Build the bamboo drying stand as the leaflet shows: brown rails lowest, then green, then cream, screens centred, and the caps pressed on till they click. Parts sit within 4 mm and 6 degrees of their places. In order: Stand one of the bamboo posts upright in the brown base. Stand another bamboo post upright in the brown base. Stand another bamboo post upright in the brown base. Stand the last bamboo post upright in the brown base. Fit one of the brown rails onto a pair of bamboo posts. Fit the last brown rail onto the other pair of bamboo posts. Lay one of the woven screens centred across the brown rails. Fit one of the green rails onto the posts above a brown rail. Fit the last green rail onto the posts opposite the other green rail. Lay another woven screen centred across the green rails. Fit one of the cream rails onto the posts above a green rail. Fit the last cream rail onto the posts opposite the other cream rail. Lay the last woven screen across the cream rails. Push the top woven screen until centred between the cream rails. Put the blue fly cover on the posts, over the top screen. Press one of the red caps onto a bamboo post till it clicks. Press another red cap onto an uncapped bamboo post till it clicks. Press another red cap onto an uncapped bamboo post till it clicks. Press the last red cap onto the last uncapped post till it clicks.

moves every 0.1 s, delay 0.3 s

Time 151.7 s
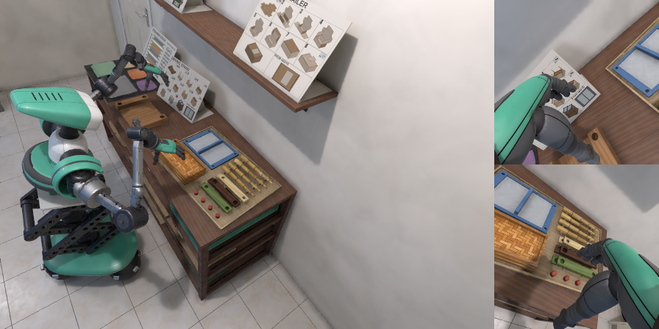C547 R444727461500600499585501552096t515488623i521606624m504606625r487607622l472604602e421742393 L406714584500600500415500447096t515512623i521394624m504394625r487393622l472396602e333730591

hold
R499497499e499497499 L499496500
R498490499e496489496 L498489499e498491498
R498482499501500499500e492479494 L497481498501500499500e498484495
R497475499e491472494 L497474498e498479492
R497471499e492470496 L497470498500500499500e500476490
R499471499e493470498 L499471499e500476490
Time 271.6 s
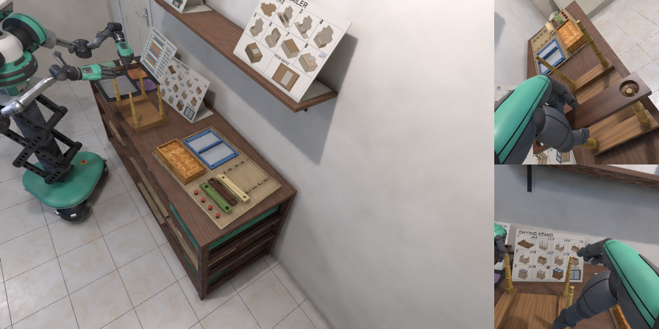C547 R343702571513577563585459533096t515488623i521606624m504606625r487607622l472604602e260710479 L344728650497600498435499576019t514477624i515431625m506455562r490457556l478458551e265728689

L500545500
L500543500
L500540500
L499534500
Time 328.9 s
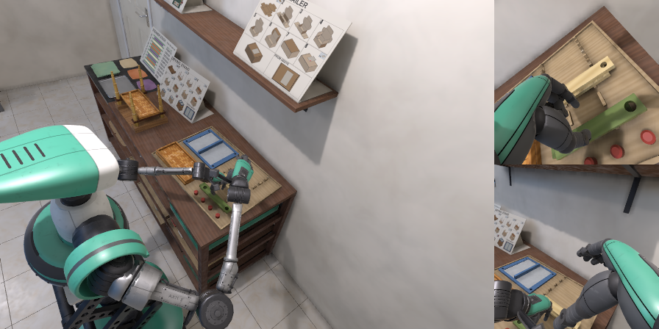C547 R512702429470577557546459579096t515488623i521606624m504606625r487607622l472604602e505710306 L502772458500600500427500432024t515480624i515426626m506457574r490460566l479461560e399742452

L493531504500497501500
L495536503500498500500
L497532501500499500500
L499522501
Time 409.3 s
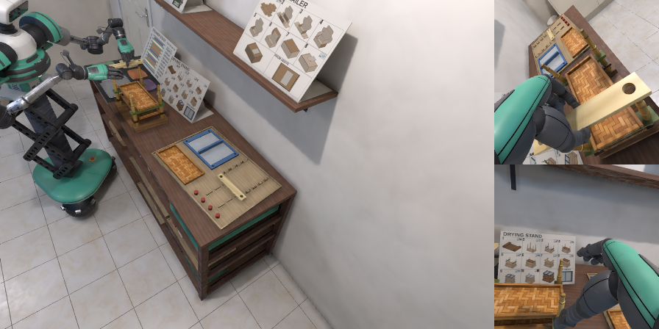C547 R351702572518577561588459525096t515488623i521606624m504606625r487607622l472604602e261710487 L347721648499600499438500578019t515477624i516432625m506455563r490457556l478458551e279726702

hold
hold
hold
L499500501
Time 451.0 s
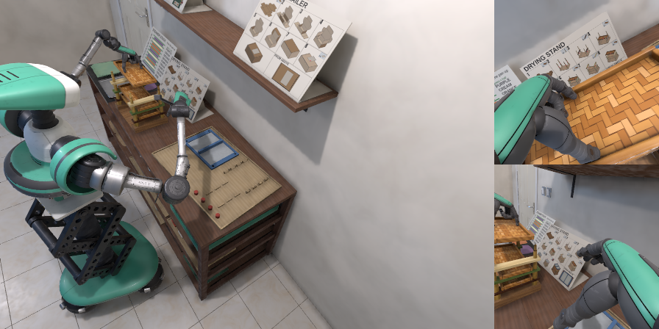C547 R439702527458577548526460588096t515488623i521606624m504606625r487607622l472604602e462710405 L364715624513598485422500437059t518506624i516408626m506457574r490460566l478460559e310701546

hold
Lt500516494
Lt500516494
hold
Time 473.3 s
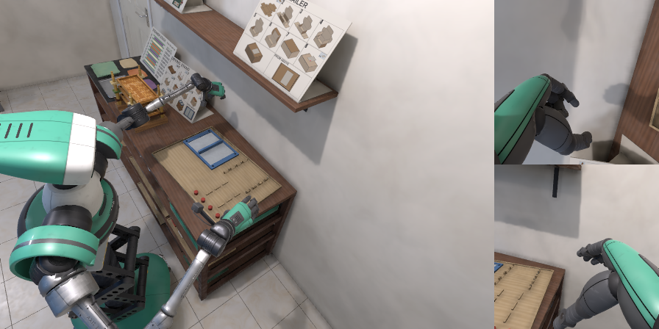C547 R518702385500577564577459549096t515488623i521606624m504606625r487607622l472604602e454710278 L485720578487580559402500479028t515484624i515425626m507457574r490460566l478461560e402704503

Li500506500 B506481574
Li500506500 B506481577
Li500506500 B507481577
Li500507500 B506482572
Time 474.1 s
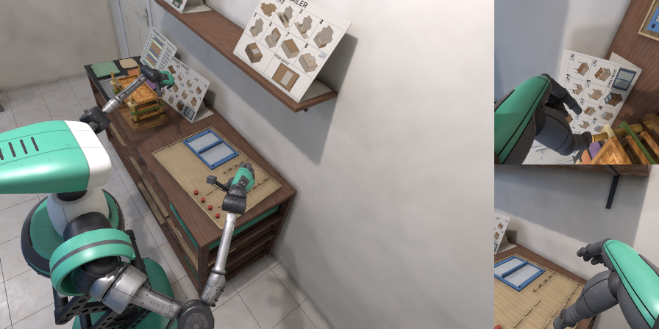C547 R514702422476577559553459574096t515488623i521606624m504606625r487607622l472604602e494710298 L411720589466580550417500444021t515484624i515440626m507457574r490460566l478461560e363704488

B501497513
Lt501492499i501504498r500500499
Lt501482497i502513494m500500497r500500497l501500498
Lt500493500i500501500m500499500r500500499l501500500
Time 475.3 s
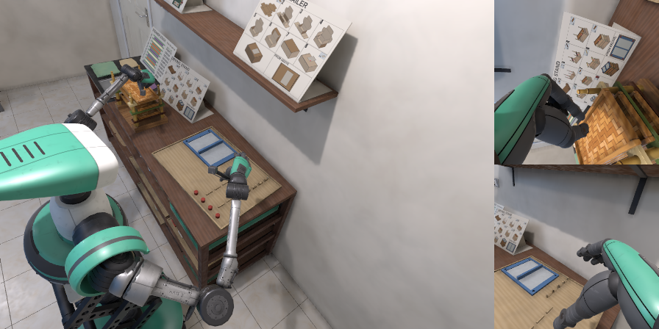C547 R510702432470577556545459580096t515488623i521606624m504606625r487607622l472604602e506710309 L389720587461580546424500435000t515469625i517451625m507456574r490460566l479461560e350704480

L502513499t500494500
L504526499t500494499
L505539499500501500500i500503499m500501499r500500499l500500499
L506547499m500501498r500500498l500500498
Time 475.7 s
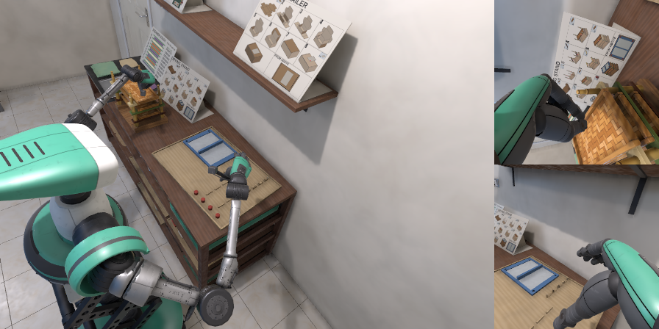C547 R510702432470577556545459580096t515488623i521606624m504606625r487607622l472604602e505710309 L390720587461580546424500435000t515463625i517451625m507456574r490460566l479461560e351705480

L506548499t501496498m500500497r500500497
L503537502t501496498l500500498
L497520507
L493506509t501495499i501504499m500500499r500499499
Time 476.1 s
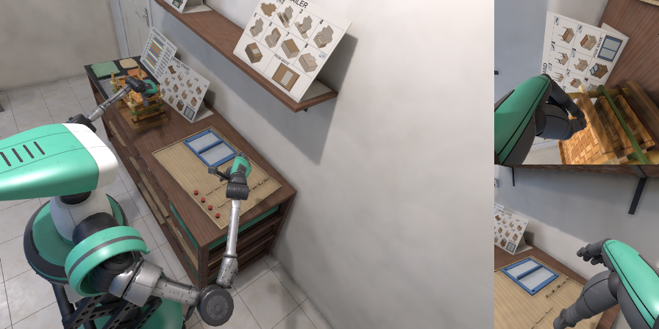C547 R510702432470577556545459580096t515488623i521606624m504606625r487607622l472604602e505710309 L392737587461580546423500436000t515461625i517450625m507457573r490460565l479461559e349709478

L494500507m500500498r500499498l501499499
L496499505i501503499m500500498l501499498
L497499504t500495498m500500498
L496499504r500500499l500500499
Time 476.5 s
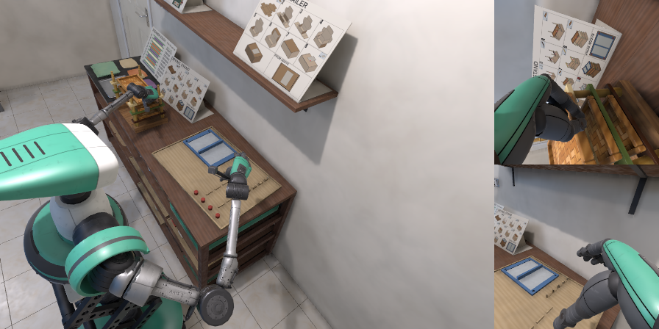C547 R510702432470577556545459580096t515488623i521606624m504606625r487607622l472604602e505710309 L391745589461580546423500436000t515462624i517450625m507456571r490460563l478461557e351712478

L496499505t500496498
L496499505
L496500504
L497499503i500503499
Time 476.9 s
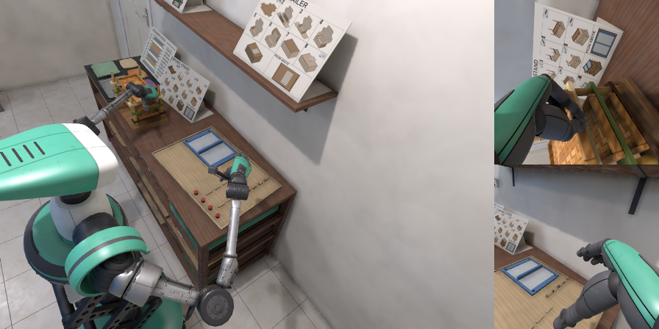C547 R510702432470577556545459580096t515488623i521606624m504606625r487607622l472604602e505710309 L389745591461580546423500436000t515461624i517450625m507456569r490459561l479460555e352712478

hold
Lt500496499
L500500500
hold
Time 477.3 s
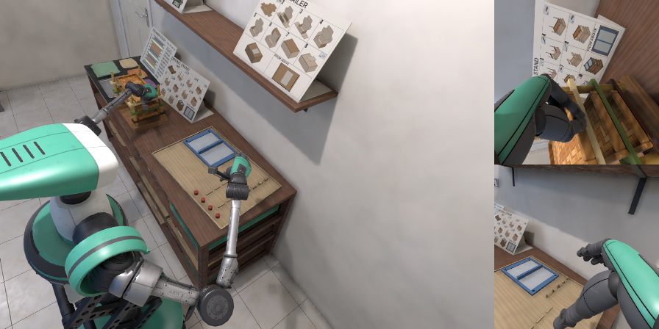C547 R510702432470577556545459580096t515488623i521606624m504606625r487607622l472604602e505710309 L388745592461580546423500436000t515461624i517450625m507456569r490459561l479460555e354711479

L499500501
L498500502
L498500502
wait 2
Lt500497499
hold
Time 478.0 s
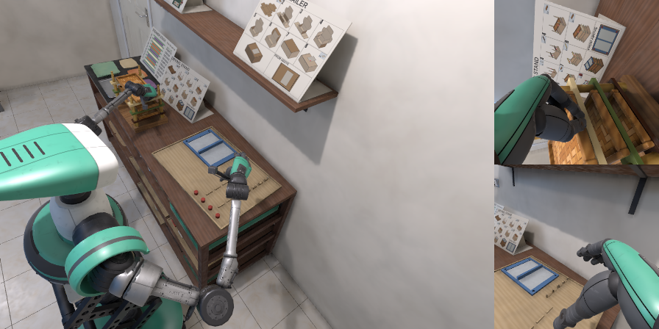C547 R510702432470577556545459580096t515488623i521606624m504606625r487607622l472604602e505710309 L388745593461580546423500436000t515461624i517449625m507456569r490459561l479460555e354711479

L503499496i501503499
L509498489
L511488485t500498499i500501500
L509470488t500503500i499494501m500500502r500500502l500500502
L505454493500500501500t500509500i498485501m500500505l501501503
L502447497t500510500i498485500m499500505
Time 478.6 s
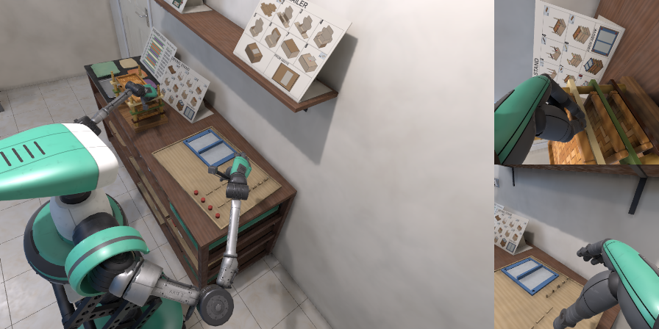C547 R510702432470577556545459580096t515488623i521606624m504606625r487607622l472604602e505710309 L388745592461580546423500436000t515461624i517450625m507456569r490459561l479460555e353711479

L500453499500500500500r500500502l500501502
L500464500i499496499l500500502
L500478500r500500502
L500490500
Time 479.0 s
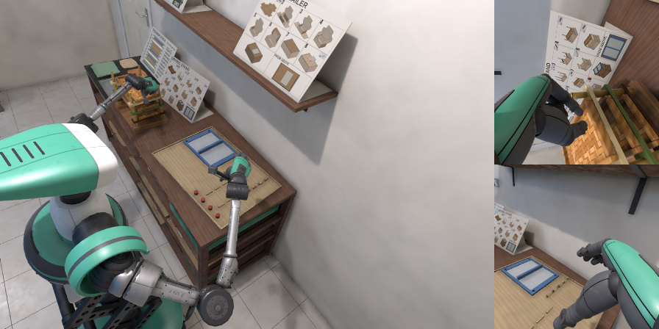C547 R510702432470577556545459580096t515488623i521606624m504606625r487607622l472604602e505710309 L392728588461579547423500436006t515468624i516439627m507456573r490459563l479461558e352707480

Lr500501501
Lt500499500r500501501
hold
Lt500500501i500497501m500500501
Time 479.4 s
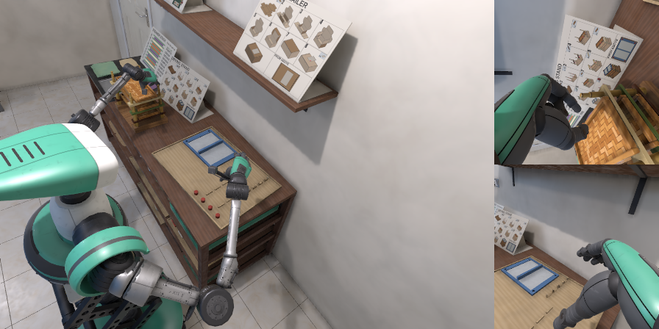C547 R510702432470577556545459580096t515488623i521606624m504606625r487607622l472604602e505710309 L392718588461579547423500436011t515472624i515435626m506456574r490459565l479461560e354704481

Lt500509502i500487502m500500512r500501505l500500501
Lt500524502i499473502m499491532r499498527l501503513
Lt500535499i502469499m498463547r497473550l499491537
Lt501532497i502474496m498440538r496442549l493459547
Li503484496m499447519r497441529l491438530
Lt500509498i502488497r500457506l494447508
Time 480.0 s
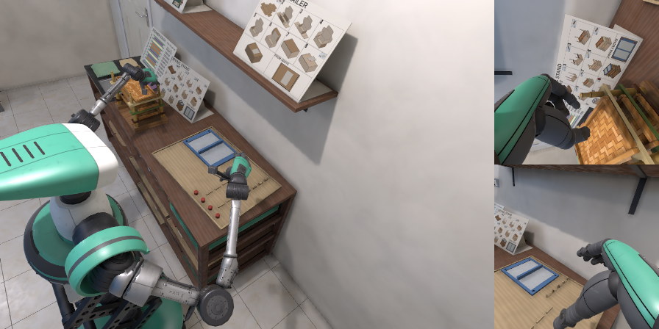C547 R510702432470577556545459580096t515488623i521606624m504606625r487607622l472604602e505710309 L392718588461579547423500436026t515480626i515422628m506456588r491462574l479462563e354704481

Li504493498m500490499r501484498
Lr501492498l501490496
Li502500500l500494497
L500499499500499499500t500495502i501510502m500505500r500505500l500502501
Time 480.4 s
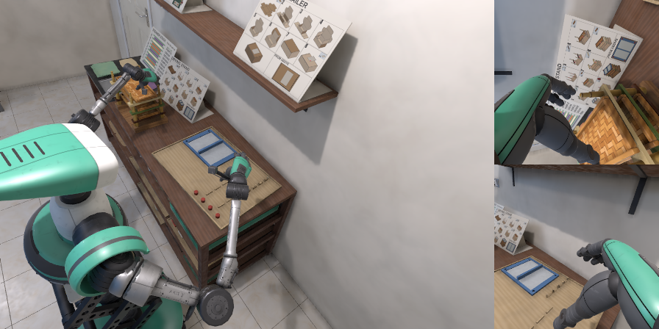C547 R510702432470577556545459580096t515488623i521606624m504606625r487607622l472604602e505710309 L392718588461579547423500436096t515510623i517398625m504399626r487406623l472415609e354704481

L500499498501496497500t500489501i500515501m500511500r500512500l500508504
L500499497501491495500t500489501i500515501m500512500r500513500
L501500495501487492500t500488501i500511500m500512500r500512500l501508503
L501499494501484491500t500492500i500511500m500512500r500513500l501510502
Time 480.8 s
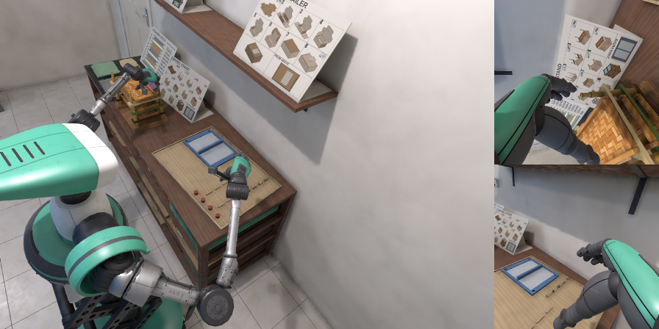C547 R510702432470577556545459580096t515488623i521606624m504606625r487607622l472604602e505710309 L392718588461580547423500436096t515512623i521396625m504395625r488395621l472398603e354704481

L500499494502483490500i500511500m500512500r500513500l500510502
L501499494502483490500t500498498i500511500m500512500r500512500l500512501
L500500494501483490500t500493500i500511500m500512500r500511500l500512500
L500500494501483490500t500488500i500505500m500511500r500505500
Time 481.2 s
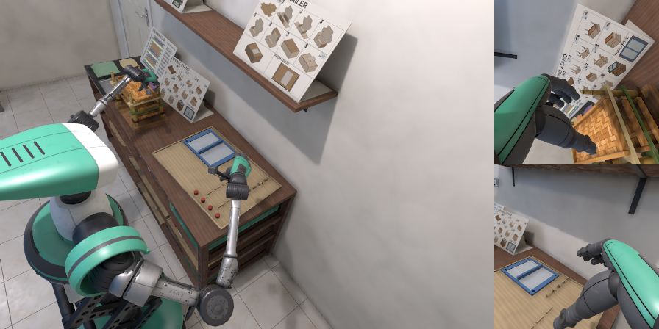C547 R510702432470577556545459580096t515488623i521606624m504606625r487607622l472604602e505710309 L392718586462582543433507426073t515498627i521412626m504408625r488410621l472408608e352706480

L500499494501483491500t500488500i500504500m500505500r500505500l500504500
L500499494502483491500t500490500m500503500r500502500l500502500
L501499494502483490500t500499500i500503500m500502500l500501500
L500500494501483490500t501493499i500506499m500504499e505502501
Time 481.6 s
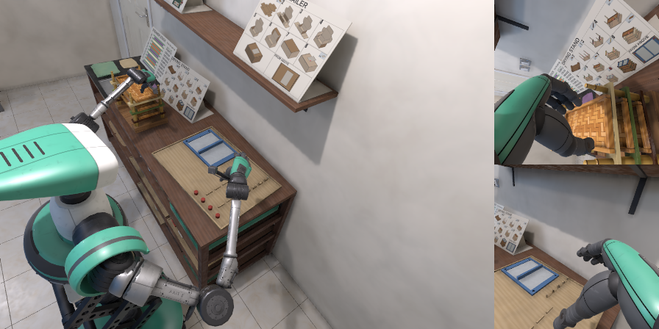C547 R510702432470577556545459580096t515488623i521606624m504606625r487607622l472604602e505710309 L392718583465587535458519411049t515490625i521427626m504426625r488426621l473425609e352708480

L500499494501482490500t500496500i500500499m500501500e506501501
L499499494502482490500t500493499i500502499m500501499
L500499494502483490500t500499500i500497500m500498500
L500500494501483491500i500498501
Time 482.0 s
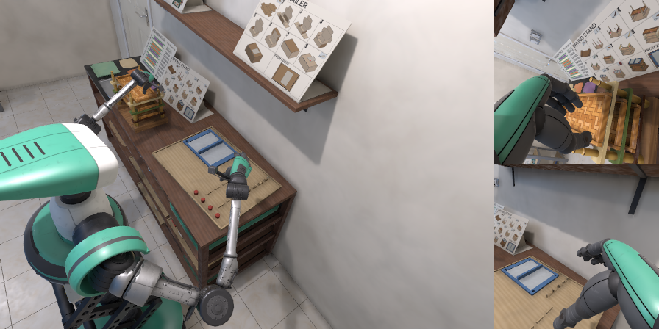C547 R510702432470577556545459580096t515488623i521606624m504606625r487607622l472604602e506710309 L393718581469591529484525405037t515482624i521430625m504429625r488428621l473426609e354709480

L500499494501483491500
L500501494501483490500
L499502494501483490500
L499506494501483490500
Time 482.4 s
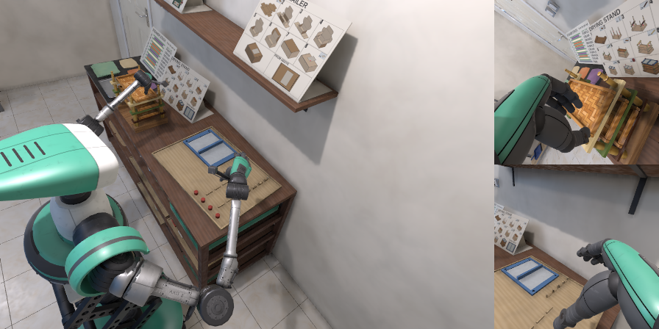C547 R510702432470577556545459580096t515488623i521606624m504606625r487607622l472604602e506710309 L393718578475593526509529405032t515477624i521430625m504429625r488428621l473426609e357711480

L499509494502483491500
L499516494502483491500
L499521494501483490500
L499527494501483490500
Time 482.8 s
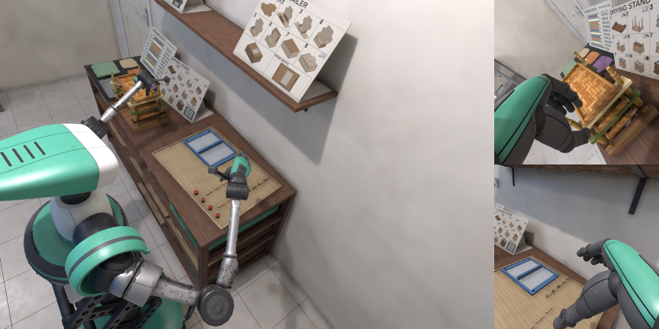C547 R510702432470577556545459580096t515488623i521606624m504606625r487607622l472604602e506710309 L393719575484596522538527412034t515478624i521429626m504429625r488428621l473426609e361712480

L499532493501483490500
L500538493501483490500
L500543493501482490500
L500548494502482491500
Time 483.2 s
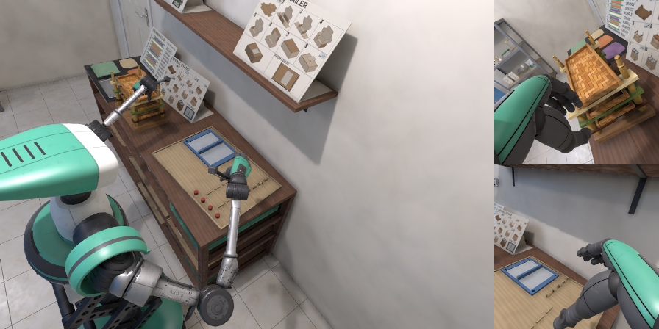C547 R510702432470577556545459580096t515488623i521606624m504606625r487607622l472604602e506710309 L393726573491597522559523423034t515478624i521429626m504429625r488428621l473426609e364716479

L499552494502483490500e505517491
L499554493502483490500e505516490
L499554493501483490500e508515490
L500548494501485491500e510513492
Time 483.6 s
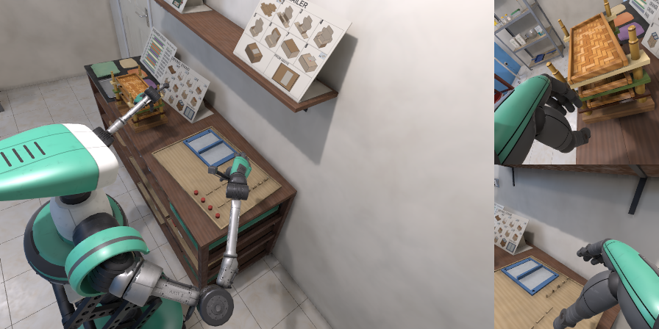C547 R510702432470577556545459580096t515488623i521606624m504606625r487607622l472604602e506710309 L394742570499597523579515441034t515478624i521429626m504429625r488428621l473426609e367724476

L499537495501489493500e507510494
L500522497501493496500
L499509499
hold
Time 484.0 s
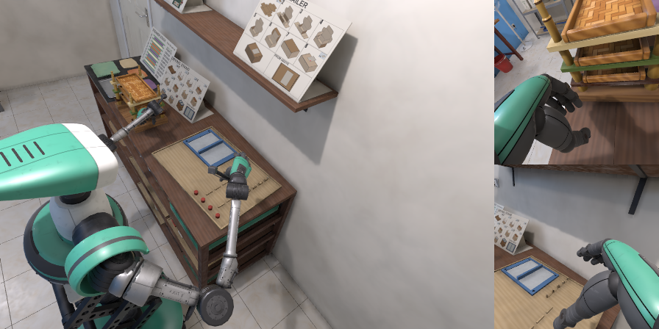C547 R510702432470577556545459580096t515488623i521606624m504606625r487607622l472604602e505710309 L394767567507596527593503464034t515478624i521429626m504429625r488428621l473426609e370730472

L500499500
hold
B500501497
B499503487
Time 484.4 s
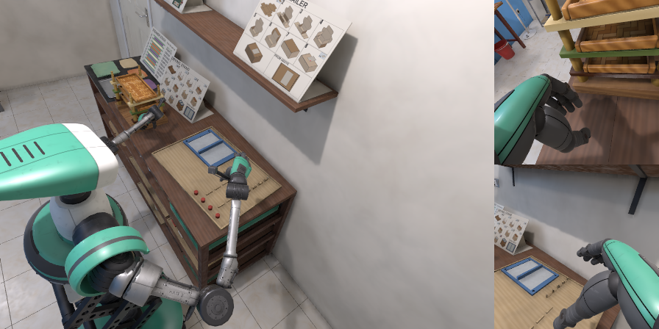C547 R510702432470577556545459580096t515488623i521606624m504606625r487607622l472604602e505710309 L394773567509595528595500470034t515478624i521429626m504429625r488428621l473426609e371731471

B498507472
B498512456
B498515444
B497517434
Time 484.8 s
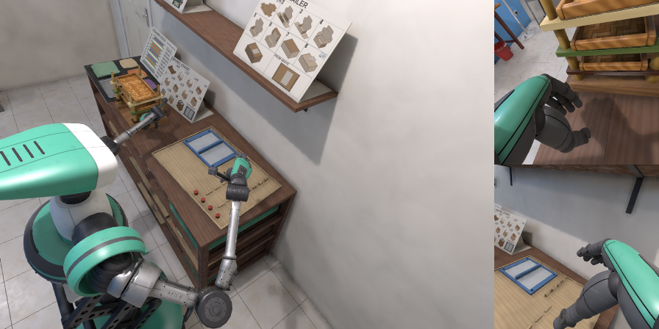C547 R511702431470577557546459579096t515488623i521606624m504606625r487607622l472604602e504710308 L397773567509596528595500468034t515478624i521429626m504429625r488428621l473426609e372731471

B497519428
B497521423
B497520423
B497519427
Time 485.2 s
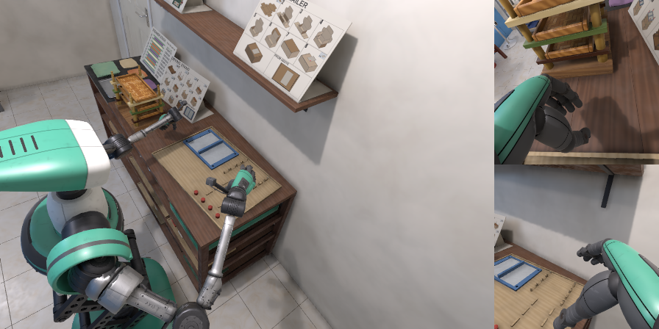C547 R516702417479577561557459571096t515488623i521606624m504606625r487607622l472604602e491710296 L423773569514596526589500455034t515478624i521429626m504429625r488428621l473426609e385731478

B497517434
B498515443
B498512456
B499508471
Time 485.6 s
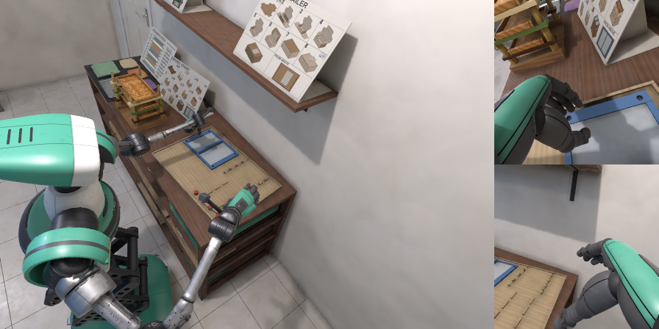C547 R519702394494577564572459556096t515488623i521606624m504606625r487607622l472604602e469710283 L465773564519596522576500435034t515478624i521429626m504429625r488428621l473426609e404731484

B499503486
hold
hold
hold
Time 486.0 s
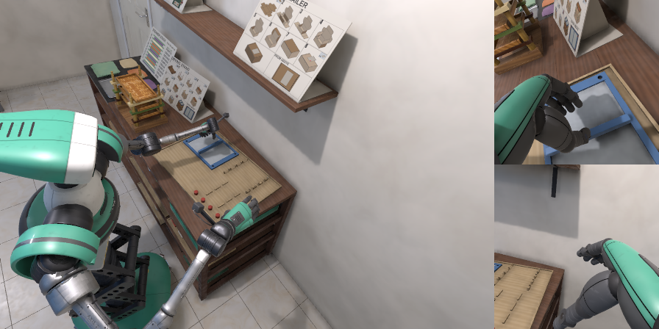C547 R519702383501577564578459547096t515488623i521606624m504606625r487607622l472604602e454710278 L484773558522596520568500427034t515478624i521429626m504429625r488428621l473426609e416731485

hold
hold
hold
hold
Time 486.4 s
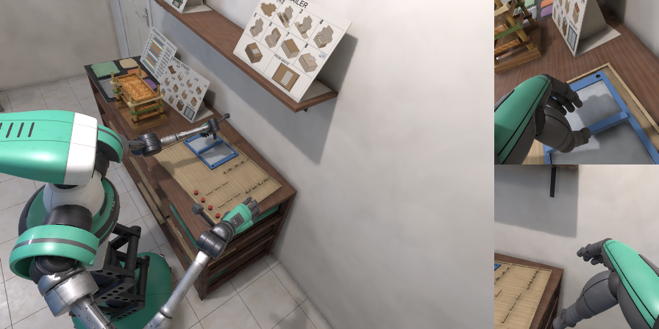C547 R519702382502577564578459547096t515488623i521606624m504606625r487607622l472604602e453710278 L485772557522596520568500426034t515478624i521429626m504429625r488428621l473426609e417731485

L499510497
L498521496
L498533496
L499537498500499500500
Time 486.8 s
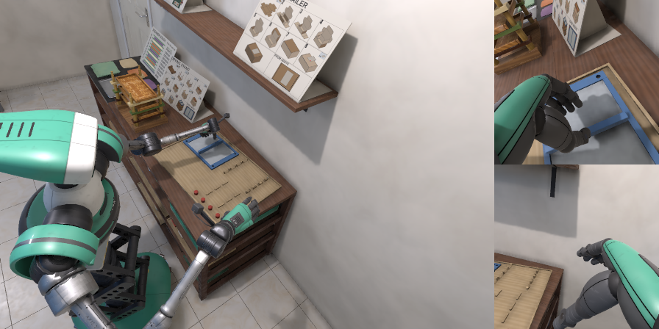C547 R519702383501577564578459547096t515488623i521606624m504606625r487607622l472604602e453710278 L485773557522596520568500426034t515478624i521429626m504429625r488428621l473426609e417731485

L499533498
L500522499
L500511500
hold
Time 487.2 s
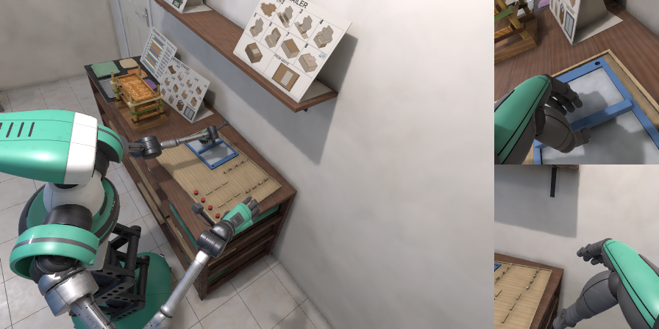C547 R519702383502577564578459547096t515488623i521606624m504606625r487607622l472604602e453710278 L484785556521596520568500427034t515478624i521429626m504429625r488428621l473426609e417734483

hold
Lt500498500i500504499m500502500r500502500l500503500
Lt500496500i500506499m500504500r500505500l500505500
Li500505500l500505500
Lt500496500i500503500m500504500r500505500l500505500
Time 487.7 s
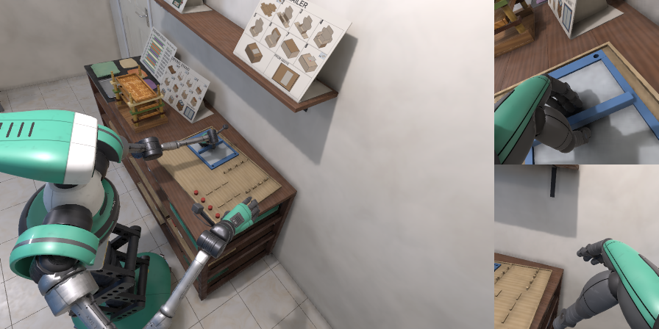C547 R519702383502577564578459547096t515488623i521606624m504606625r487607622l472604602e453710278 L484791556522596520568500427034t515478624i521429626m504429625r488428621l473426609e419734481

Lt500497500i500503500m500504500r500505500l500505500
Lt500497500i500504500m500504500r500505500l500505500
Lt500497500i500504500m500504500r500505500l500505500
Lt499496500i500504500m500504500r500505500l500505500
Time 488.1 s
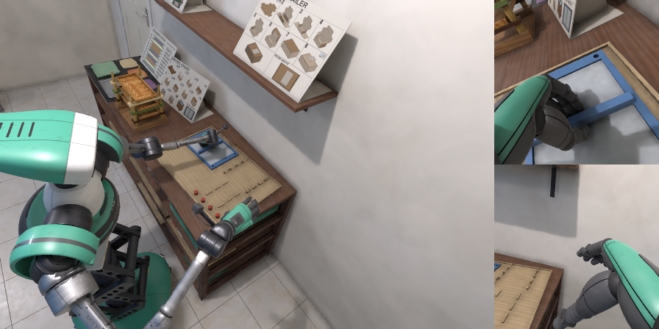C547 R519702383501577564578459547096t515488623i521606624m504606625r487607622l472604602e453710278 L484791556521596520568500427025t515473624i521434625m504433625r488434621l472433609e419734481

Li500504500m500504500r500505500l500505500
Lt500496500i500504500m500504500r500505500l500505500
Lt500501500i500504500m500504500r500505500l500505500
Li500504500m500504500r500501500l500505500
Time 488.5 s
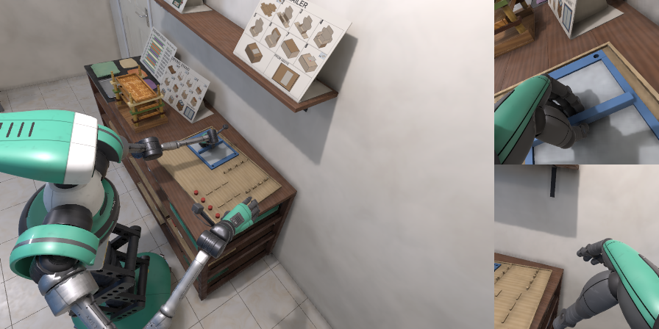C547 R519702383501577564578459547096t515488623i521606624m504606625r487607622l472604602e453710278 L484791556521596520568500427016t515470624i521439625m504438625r488440622l472439609e419734481

Li500505500m500504500r500499500l501501500
Li500505500m500505500l501499500
Li500500499m500505500
Lt500493499i500502499m500500499r500501499l500501500
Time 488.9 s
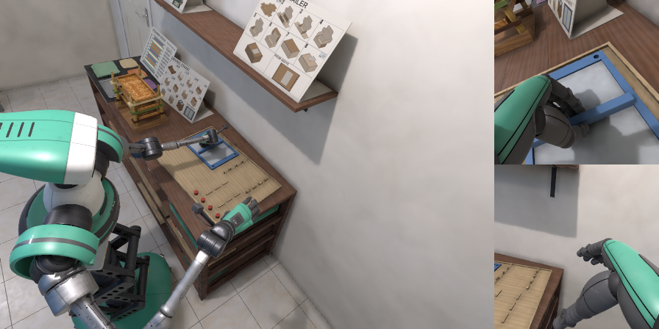C547 R519702383501577564578459547096t515488623i521606624m504606625r487607622l472604602e453710278 L484791556521596520568500427013t515471624i521444625m504443625r488443622l472444609e419734481

Lt501486497i500505498m500500499r500502499l500501500
Lt502480494i499508497m501502498r500502499
Li499510496m501505497l500501500
Lt501482494i499511496m501506497
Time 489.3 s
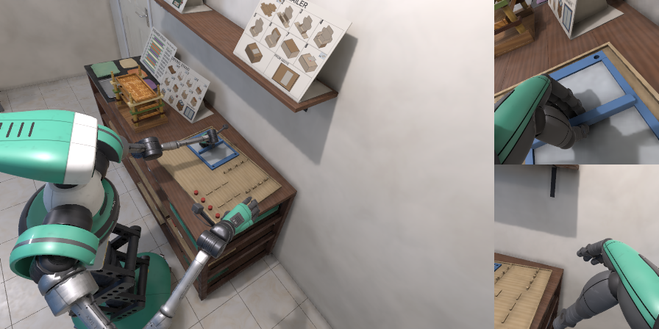C547 R519702383501577564578459547096t515488623i521606624m504606625r487607622l472604602e453710278 L484791556521596520568500427011t515471625i521445625m504445625r488442621l473444609e419734481

hold
Lm500506498l500502499
hold
L500498500
L499490499
L497481497
L486472489
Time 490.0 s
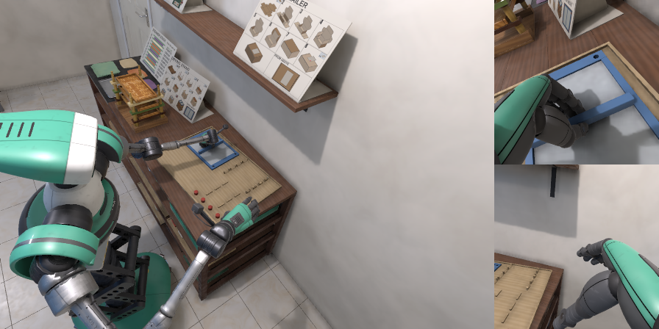C547 R519702383501577564578459547096t515488623i521606624m504606625r487607622l472604602e453710278 L484791556521596520568500427009t515469624i521445626m504445625r487443621l472445609e419734481

L477468479500501500500
L484465470500506500500
L501466465500511500500e479505504
L520469465500514500500
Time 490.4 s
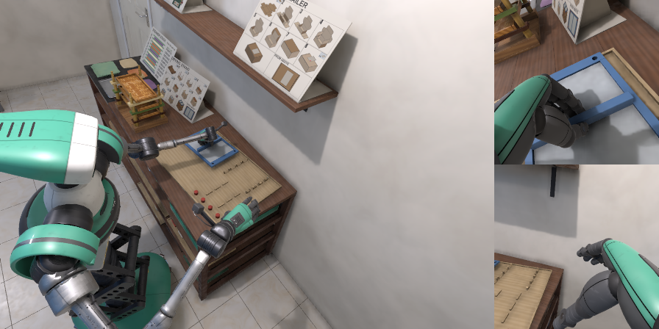C547 R519702383501577564578459547096t515488623i521606624m504606625r487607622l472604602e453710278 L480783553522596520568500427009t515469624i521445626m504445625r487444621l472445609e414736483

L533474466499516500500l501500500
L540477466499517500500
L540476467499517500500
L538473468500516500500
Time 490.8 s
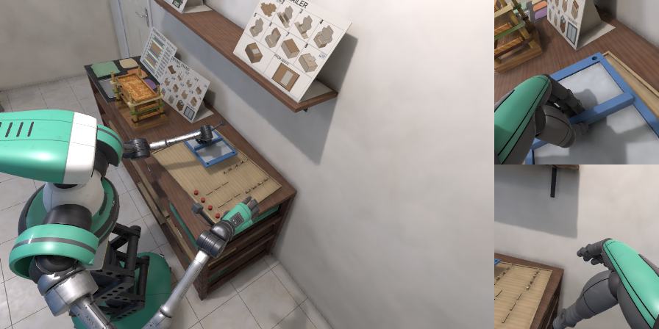C547 R519702383502577564578459547096t515488623i521606624m504606625r487607622l472604602e453710278 L483769539525595517556500417009t515469624i521445626m504445625r487444621l472445609e404739484

L537471469500516499500
L536469470500516499500
L535467472500515499500
L534464473500514499500
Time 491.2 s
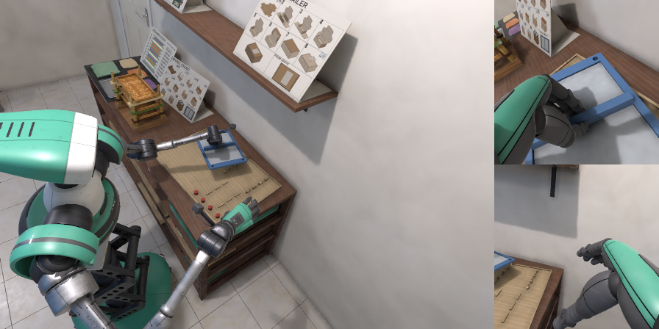C547 R519702383501577564578459547096t515488623i521606624m504606625r487607622l472604602e453710278 L500759526528596511536500407009t515469624i521445626m504445625r487444621l473445609e413737482

L532461475500513499500
L529457476499513499500e525479496
L527455478499512499500e525477496
L525454480500511499500e525475495
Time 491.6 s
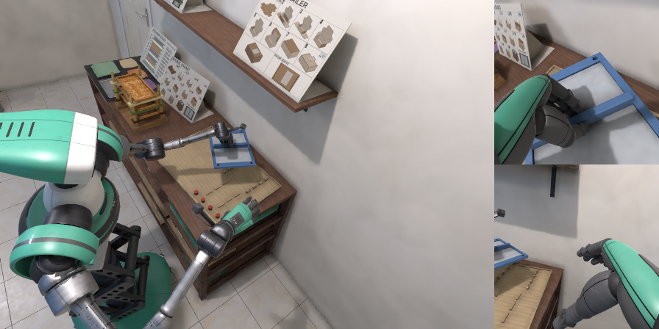C547 R519702383501577564578459547096t515488623i521606624m504606625r487607622l472604602e453710278 L513747516530595505518500402009t515469624i521445626m504445625r487444621l473445609e423733479

L523456481500510500500
L517462486500508500500
L512473489500505499500
L506486495500503499500
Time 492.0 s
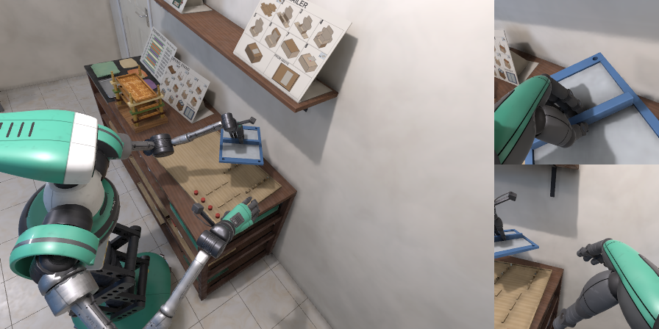C547 R519702383501577564578459547096t515488623i521606624m504606625r487607622l472604602e453710278 L526727506531595499499499400009t515469624i521445626m504445625r487444621l473445609e434724477

hold
hold
B500501501
B498505509
